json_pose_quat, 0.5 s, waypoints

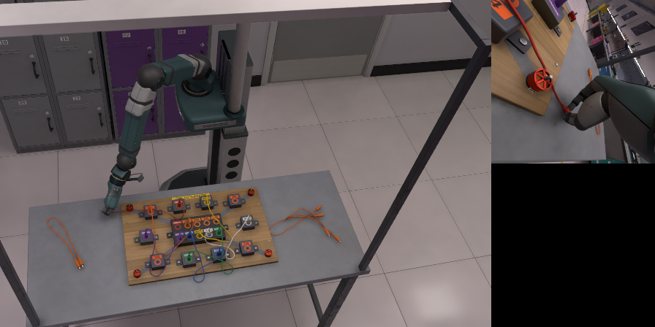R 511 407 15, 36 -11 -93, 37 93 3, 0, tips 15 36 123, 16 57 124, 7 44 64. Base. Camera 455 1681 1846, -24 -59 -77, -96 26 10
{"arm": {"position": [0.511, 0.407, 0.015], "rotation": [0.190, 0.188, 0.963, -0.022], "gripper": 0.000, "thumb": [0.015, 0.036, 0.123], "index": [0.016, 0.057, 0.124], "middle": [0.007, 0.044, 0.064]}, "base": [0.000, 0.000, 0.000]}

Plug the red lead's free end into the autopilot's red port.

{"arm": {"position": [0.513, 0.422, 0.013], "rotation": [0.326, 0.072, 0.942, 0.005], "thumb": [0.016, 0.037, 0.123], "middle": [0.007, 0.045, 0.063]}}
